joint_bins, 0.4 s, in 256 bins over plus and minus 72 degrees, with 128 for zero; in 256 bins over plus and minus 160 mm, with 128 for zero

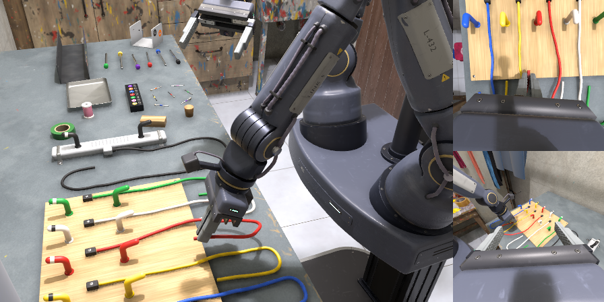R joints 24 -20 -4 132 56 57 67, 353 -204 311, 63 66 -41, 74 -67 4, 110. L joints -60 50 -47 118 48 11 148, 462 57 65, 42 -6 -91, -19 -98 -3, 5. Torso joints 452. Camera 624 584 639, -30 -76 -58, -93 36 0

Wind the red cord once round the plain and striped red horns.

128 128 128 128 128 128 128 255 141 135 129 109 128 136 126 0 128
